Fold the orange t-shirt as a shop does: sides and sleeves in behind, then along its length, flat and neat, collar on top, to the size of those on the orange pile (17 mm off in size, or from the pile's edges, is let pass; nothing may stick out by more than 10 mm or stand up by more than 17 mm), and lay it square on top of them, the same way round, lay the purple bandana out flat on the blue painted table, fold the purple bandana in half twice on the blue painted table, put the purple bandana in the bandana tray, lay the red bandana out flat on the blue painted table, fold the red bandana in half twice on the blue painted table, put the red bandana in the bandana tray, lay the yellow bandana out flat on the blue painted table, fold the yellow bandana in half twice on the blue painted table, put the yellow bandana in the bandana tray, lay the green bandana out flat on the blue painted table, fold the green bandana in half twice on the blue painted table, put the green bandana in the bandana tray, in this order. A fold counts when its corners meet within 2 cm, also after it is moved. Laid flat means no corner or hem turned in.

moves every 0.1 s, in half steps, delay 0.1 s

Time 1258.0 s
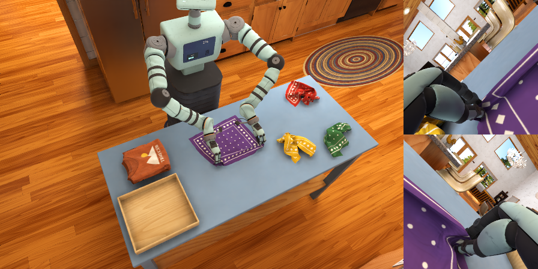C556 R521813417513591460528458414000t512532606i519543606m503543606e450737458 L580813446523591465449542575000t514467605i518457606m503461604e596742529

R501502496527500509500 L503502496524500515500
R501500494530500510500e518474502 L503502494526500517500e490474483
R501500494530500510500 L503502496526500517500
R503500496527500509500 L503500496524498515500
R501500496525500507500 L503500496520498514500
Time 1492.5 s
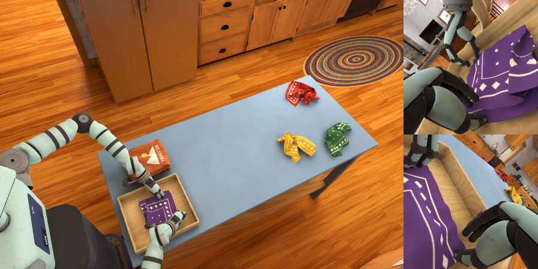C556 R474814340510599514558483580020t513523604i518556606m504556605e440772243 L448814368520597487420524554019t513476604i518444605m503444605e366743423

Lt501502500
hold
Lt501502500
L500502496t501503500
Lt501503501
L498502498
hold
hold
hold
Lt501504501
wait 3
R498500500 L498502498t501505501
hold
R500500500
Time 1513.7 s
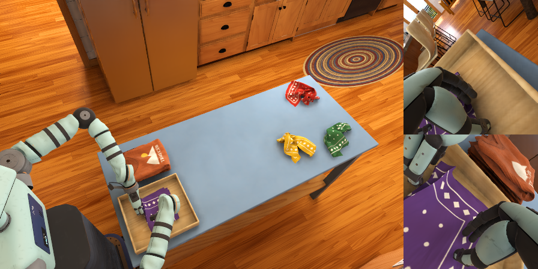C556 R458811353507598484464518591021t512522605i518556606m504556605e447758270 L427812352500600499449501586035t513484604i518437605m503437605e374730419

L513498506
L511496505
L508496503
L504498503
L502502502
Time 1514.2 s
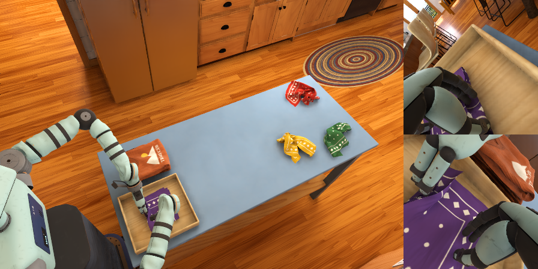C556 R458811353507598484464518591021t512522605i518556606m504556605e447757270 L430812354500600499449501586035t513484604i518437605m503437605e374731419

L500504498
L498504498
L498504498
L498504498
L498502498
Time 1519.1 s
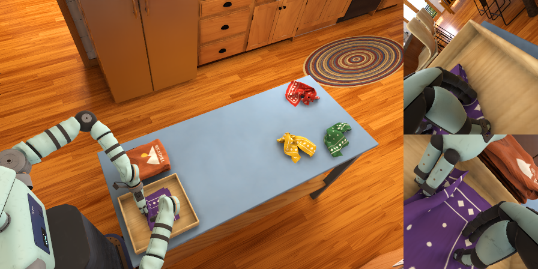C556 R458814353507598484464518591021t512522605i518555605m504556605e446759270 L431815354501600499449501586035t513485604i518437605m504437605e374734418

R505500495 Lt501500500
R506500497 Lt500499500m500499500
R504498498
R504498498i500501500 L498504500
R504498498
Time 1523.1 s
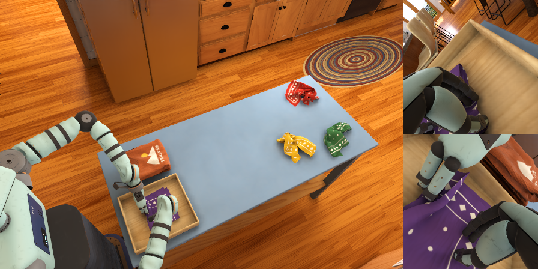C556 R456814353507598484464518591021t512523605i518556605m504556605e446759270 L431815354501600499449501586024t513479604i518443605m504441605e374734418

R498494498t500494500i500506500m500506500
R498488498t500489500i500512500m500511500
R500482498t500484499i500517500m500515500
R500478500t500482500i500518500m500517501
R500478500t500481500i500517500m500519500
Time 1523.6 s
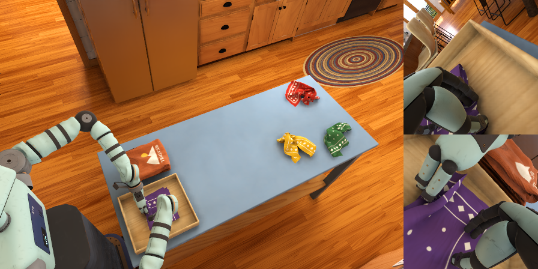C556 R456812353507598484464518591039t512514605i518566605m503565605e446758270 L431815354501600499449501586024t513479604i518443605m504441605e374734418

R500480500t500483499i500516499m500517500
R500486502500498500500 L498504500
R500492504
R499496508502496502500 L496502499
R499496512502494502500m500501500
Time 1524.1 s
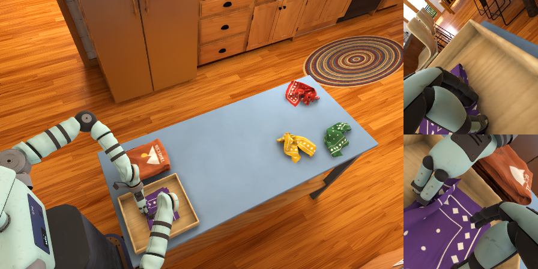C556 R457808354507598484463518591081t512492604i518587605m503587605e447756270 L431815354501600499449501586024t513479604i518443605m504441605e374734418

R500496514500494500500
R498496516500492500500 L498504500
R496496519502490500500
R497494521502490500500
R499496522502490500500
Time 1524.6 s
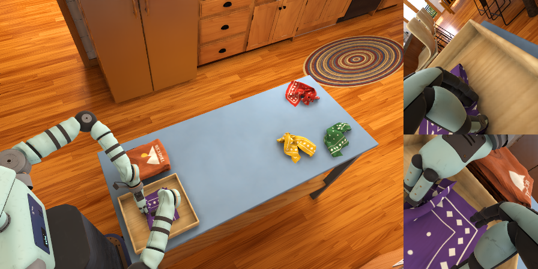C556 R457808358507599485456516588081t512492604i518587605m503588605e446756276 L431815354501600499449501586024t513479604i518443605m504441605e374734418

R499498522502488502500
R497496521502488502500 L496502499
R496496519502490500500
R496496517502492500500 L498504498
R496496515502494500500
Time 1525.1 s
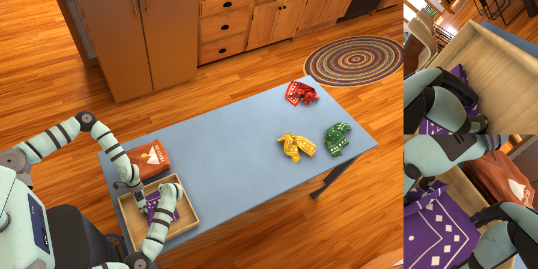C556 R456807365507599488447514583081t512492604i518587605m503588605e443755284 L431815354501600499449501586024t513479604i518443605m504441605e374734418

R498496512502494500500
R499496508500496500500
R499500504
R498504500
R498506500
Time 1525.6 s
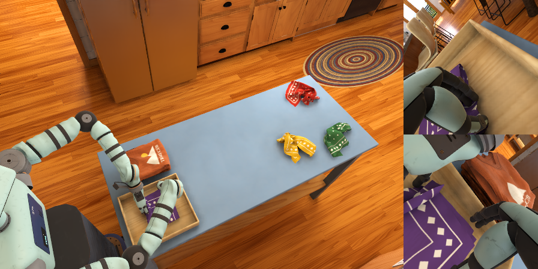C556 R456807368508599489443514581081t512492604i518587605m503588605e441755288 L431815354501600499449501586024t513479604i518443605m504442605e374734418

R498510500
R498512498
R498512498
R498510500
R498506500
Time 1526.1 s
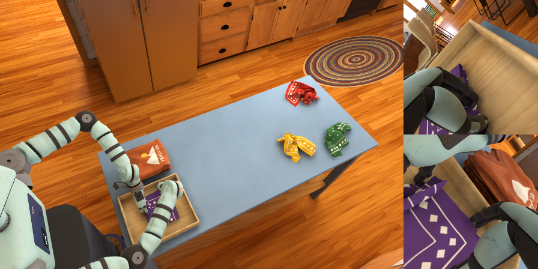C556 R456811368508599489443514581081t512492604i518587605m503588605e440756289 L431815354501600499449501586024t513479604i518443605m504442605e374734418

R500502498
R500500498
hold
hold
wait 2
R498500498
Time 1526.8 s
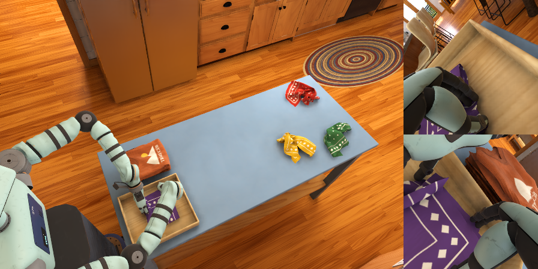C556 R456812368508599489443514581081t512492604i518587605m503588605e440757290 L431815354501600499449501586024t513479604i518443605m504442605e374734418

hold
R500500498
R500500496
R498502496
hold
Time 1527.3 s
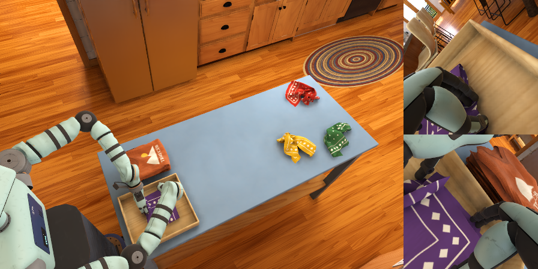C556 R456813368508599489443514581081t512492604i518587605m503588605e440757289 L431815354501600499449501586024t513479604i518443605m504442605e374734418

R500502498
R500500498
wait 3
R500500498
hold
R502500500
R504500500
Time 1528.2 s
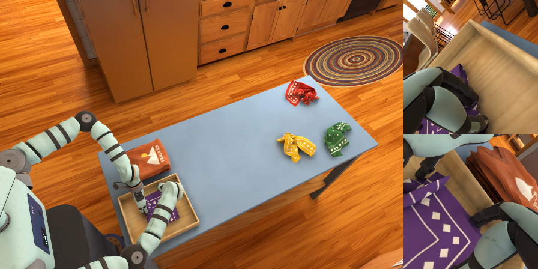C556 R456813368507599489443513581081t512492604i518587605m504588605e440757289 L431815354501600499449501586024t513479604i518443605m504442605e375734418

R506500499
R506500499
R506498499
R506498499
R504500501
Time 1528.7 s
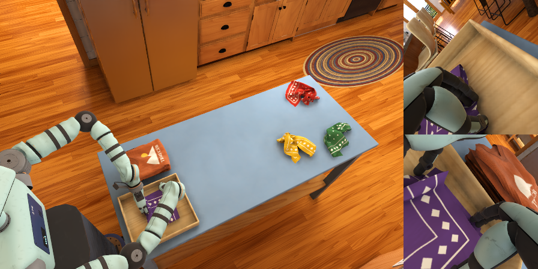C556 R458813368507599489443513581081t512492604i518587605m504588605e439757291 L431815354501600499449501586024t513479604i518443605m504442605e375734418

R504500500
R506498497
R506498497
R506498497m499498500
R505498495m499498501
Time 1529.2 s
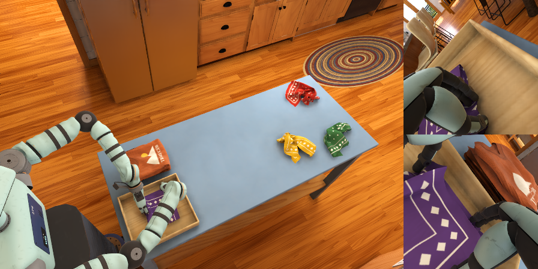C556 R459813369507599489443513581081t512492604i518587605m504589605e439756292 L431815354501600499449501586024t513479604i518443605m504442605e375734418

R505500493
hold
R501500496
R501500496
Rm499497500
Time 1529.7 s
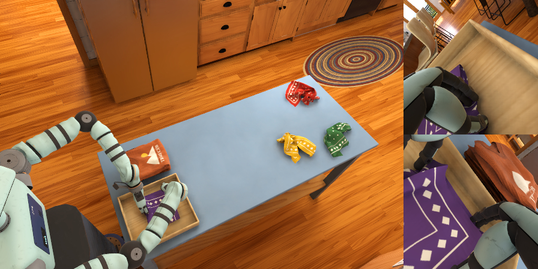C556 R460813368507599489443513581081t512492604i518587605m503589605e439756292 L431815354501600499449501586024t513479604i518443605m504442605e374734418

hold
hold
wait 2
R502498498m500499501
R502500498
R502500498
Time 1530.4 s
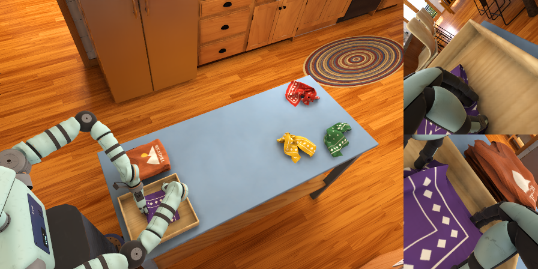C556 R461813368508599489443513581081t512492604i518587605m503587605e439756292 L431815354501600499449501586024t513479604i518443605m504442605e375734418

R504500498m500499500
R504500500m500499500
hold
hold
hold
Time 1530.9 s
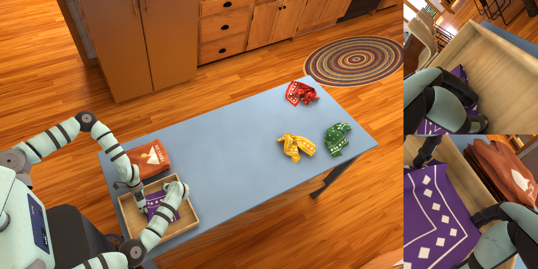C556 R462813368507599489443513581081t512492604i518587605m504587605e438755293 L431815354501600499449501586024t513479604i518443605m504442605e375734418

Rm500500501
hold
Rm500501500
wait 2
R498496498 Lt500503500i500497500m500498500
R498492498m499501500 Lt500507500i500493500m500494500
R498486498 Lt500509500i500491500m500492500
R498480498 L496504499t500509501i500491500m500492501
R498478498 L496504499t500509501i500493500m500494501
R500478496t500506501i500494501m500497500 Lt500508501i500494500m500495501
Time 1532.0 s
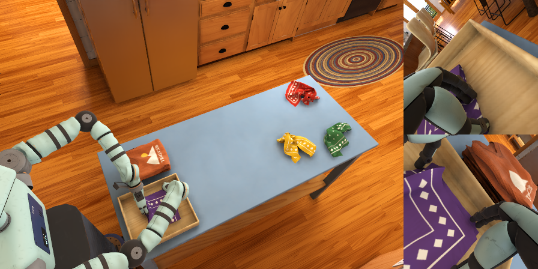C556 R462811368508599489443514581081t512492604i518587605m503588605e439754293 L431815354501600499449501586035t512483604i517436605m504436605e374734418

R499478490502502500500t500512501i500488501m500491500 Lt501508501i500499500
R498480480502506502500t500514501i500486501m500488500
R498482468504512501500t500512500i500488500m500488500 L494502499t501507500i500502500
R499482456506516503500t500511500i500490500m500488500 L492498497m500497501
R498478448507518505500t500512500i500490500m500488500 L489492493
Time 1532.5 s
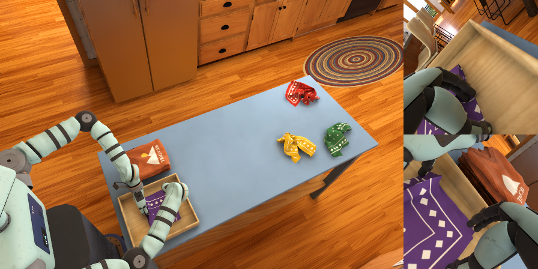C556 R462806364507599490447512584058t512505605i518573606m503577605e443755284 L430815354500600499449501586043t512488605i517433605m504433605e374734418

R497478442507518505500t500507500i500490500m500488500 L485484492t501500500m500499500
R495480440506520503500t500504500i500495500m500495500 L483478490t500491500i500503500m500503499
R495482442506520503500t500503500i500496500m500495500 L483478490t500484498i500508499m500506498
R497484446507518505500t500503500m500497500 L483478492t500498500i501500500m500502500
R499488456507516505500t500501500i500497500m500499500 L485480492t500502500i500498500
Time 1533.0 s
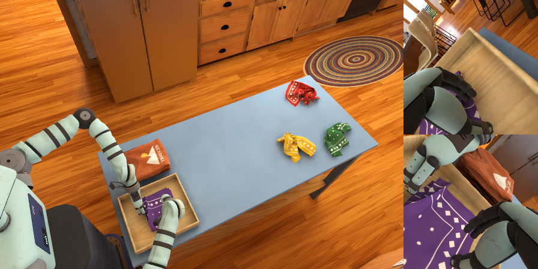C556 R461801349503600496463505593036t512515605i518562606m503564605e448758261 L427811353501600499449501586038t513486604i517436605m504433605e374730419

R498490468504510503500t501506499i500495499m500497500 L489486493
R498494480502506502500t500502500i500500499m500499500 L492492497i500498500
R497496492t500501500i500501500 L494494499
hold
hold
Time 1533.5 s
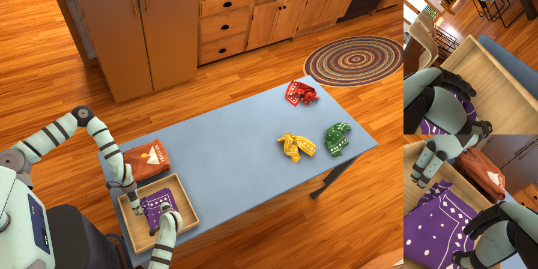C556 R461799342500600500472500596029t513519605i518559605m503561605e448758251 L425808351500600499449501586041t513487604i518434605m504434605e373728420

Lt500499500m500501500
R500498498498502500500t500494500i500506500m500506500 L498494498t500494500i500506500m500506500
R500498498498506500500t500488500i500511500m500511500 L500490500t500490500i500511500m500511500
R500496500498510500500t500486500i500514500m500514500 L502484500t500495500i500503500m500501500
R502496502496512500500t500489500 L502478500t500499500i500501500m500501500
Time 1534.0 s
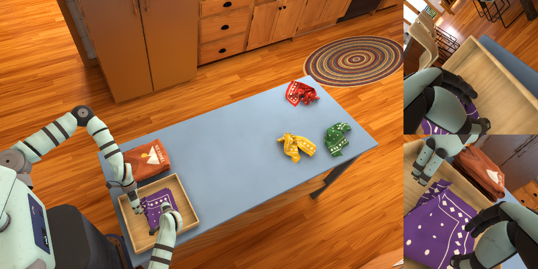C556 R461799342500600499475501597043t513512605i518567606m503568605e448758251 L425807352500600499449501586028t513481604i518441605m504440606e373727420

R502498504494516503500 L504474501t500497500i500503500m500503500
R502498504494520503500 L506472503t500496499m500504499
R504498503494524503500 L507474505t501488497i500509498m500506498
R506498503492526503500 L507476505t500498500i500502500m500502500
R506498503490528503500 L508480503t500496499i500503499m500502500
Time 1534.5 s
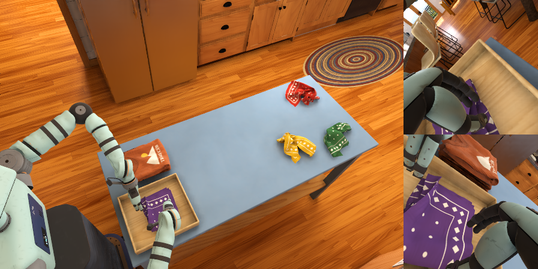C556 R463800342496600494494506600059t512503605i518575606m503575605e449756252 L427801353500600499449501586017t513474603i518446604m504444604e372724421

R506498503490530503500 L508484503t499504502i500498501m500500501
R506500503490532503500 L511490505t500498500i500501500m500501500
R509498505490534503500 L513496508t500492498i500505499m500503499
R509498505488536503500 L519500510500496498500t500501500i500499500m500500501
R509500505488536503500 L524500511498494498500m500499501
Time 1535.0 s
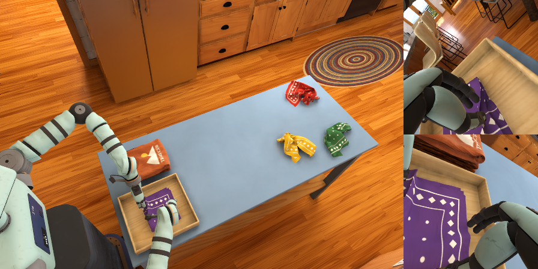C556 R465800343489598486524516596060t512503605i518575606m503575605e450753255 L431798355500600499448501586012t513471603i518448604m504446605e372723421

R509500505491536505500 L528500515498494496500i500496501m500498501e504510498
R509498505491536505500 L532500518498492496500
R508500503488534503500 L535500520496490497500
R508500503488534503500 L537502520495488495500
R508500503488534503500 L539502521495488495500
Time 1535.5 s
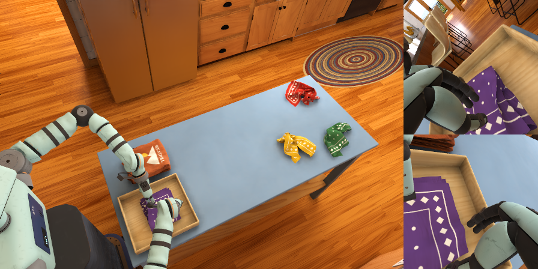C556 R468801345479596481553528580060t512503605i518575606m503575605e451749261 L441799359503600496442505581019t513476604i518445605m504444606e373727420

R509498505490532503500 L541502523495488495500
R508500503490530503500 L541504523495486493500
R506500503492528503500 L541504521495486493500
R504502501492526503500 L541504519495488495500
R504500501492524503500 L539506519495488495500
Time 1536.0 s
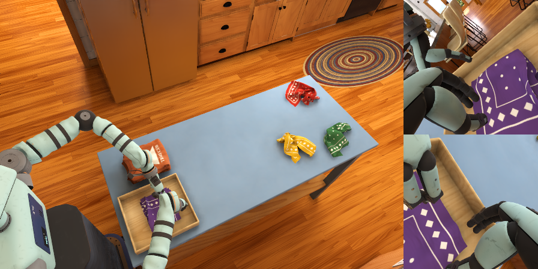C556 R470802346469593480573536558060t512503605i518575606m503575605e451746267 L453801365509599491433512573019t513476604i518445605m504444606e374733419

R504500501494520501500 L537504520495488495500
R504502500496516500500 L532504518495488495500e510518487
R502500500496512500500 L528504515497490494500
R500500500496508500500 L524506513498490496500
R498502498498504500500 L520508512498492496500
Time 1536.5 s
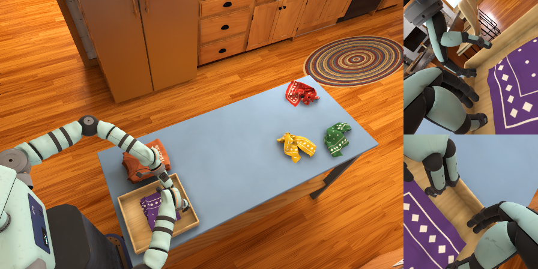C556 R472803346465592480580540544060t512503605i518575606m503575605e450745272 L463803371514598488426518565019t513476604i518445605m504444606e376739416

R498504498500502500500 L515506508498494496500
R498508498 L508506503
R498510498 L502508500
R498512498 L500510498
R498514498 L498514498
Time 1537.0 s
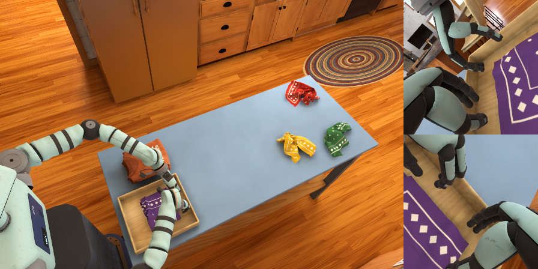C556 R472805346464591480581541542060t512503605i518575606m503575605e450746272 L466806372516598487424520562019t513476604i518445605m504444606e377743414

R496514499 L498518500
R496512499 L498520500
R498510496 L496516499
R498508496 L496512499
L498506498
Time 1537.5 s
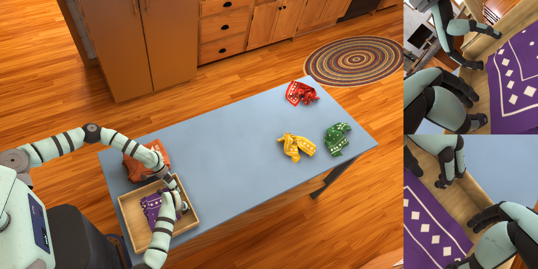C556 R471809346464591480581541542060t512503605i518575606m503575605e449748273 L466811372516598487424520562019t513476604i518445605m504444606e377748412

R498498500 L498500498
R498498500 L498498498
hold
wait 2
L498498498
hold
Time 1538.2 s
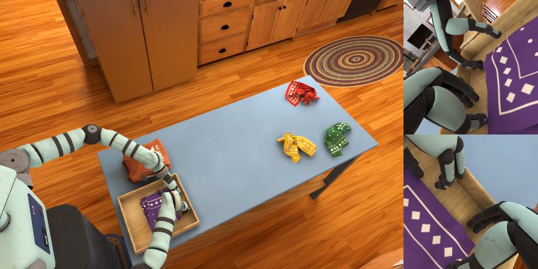C556 R471810346464591481581541542060t512503605i518575606m503575605e449749273 L466813372516598487424520562019t513476604i518445605m504444606e377749412

L496500499
L496500497
L498500498
L498500498
hold
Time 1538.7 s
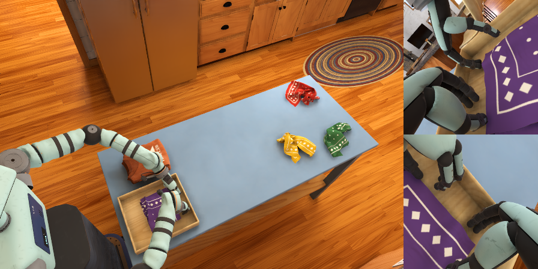C556 R471810346464591481581541542060t512503605i518575606m503575605e449749273 L466814372516598487424520562019t513476604i518445605m504444606e377749412

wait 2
L498498498
L498500498
L498500498
L498502498
Lt500501501
L498502496t500502501
L498504496
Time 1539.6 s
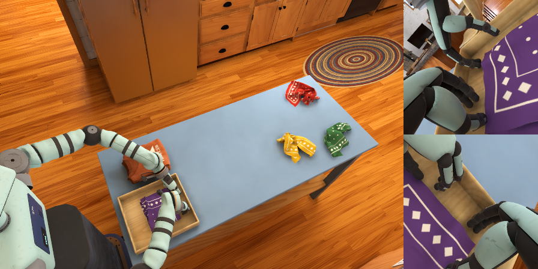C556 R471810346464591481581541542060t512503605i518575606m503575605e449749273 L466814372516598487424520562019t513476604i518445605m504444606e377750411

hold
hold
L500504498t500503501
hold
L498504498t500503501
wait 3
R498496498 Lt500504500
R496496497
R496498497 L498502498
